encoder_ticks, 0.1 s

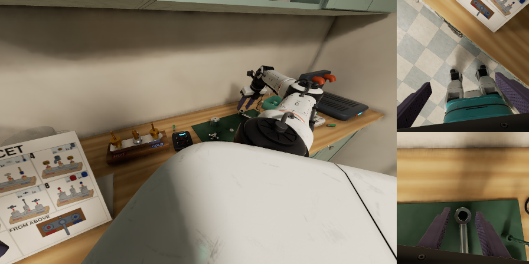R joints 99 117 -96 46 -87 67 -16, 67 -897 73, 23 -32 -92, -83 -55 -2, 50. L joints 126 19 -81 103 -52 100 -89, 304 29 324, 0 0 -100, 0 -100 0, 128. Torso joints 395. Base. Head -71 39. Camera 97 -81 494, 25 -73 -63, -95 -32 0
3169,3383,961,2576,1058,2807,1871,50,3481,2262,1124,3221,1461,3187,1032,128,395,0,0,2048,1236,2496

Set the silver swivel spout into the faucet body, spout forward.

3184,3381,934,2570,1063,2794,1867,50,3481,2261,1124,3220,1461,3187,1032,128,395,0,0,2048,1236,2496
